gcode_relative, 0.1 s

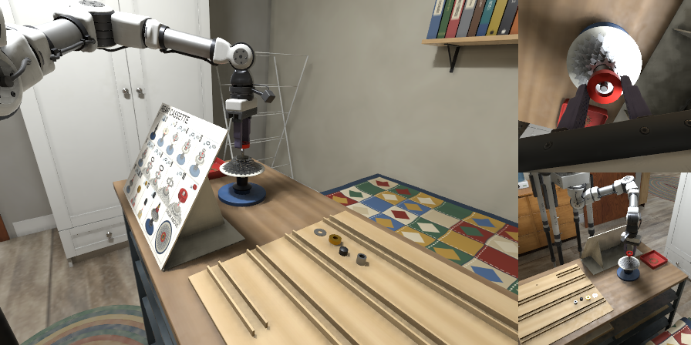R 746 62 175, 0 -1 -100, -84 -54 1, 43. Base. Camera 345 -548 377, 56 74 -38, 80 -60 3

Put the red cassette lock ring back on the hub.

G91 G1 X0.0 Y-0.4 Z-6.9 A0.0 B0.1 C0.2 S32.6
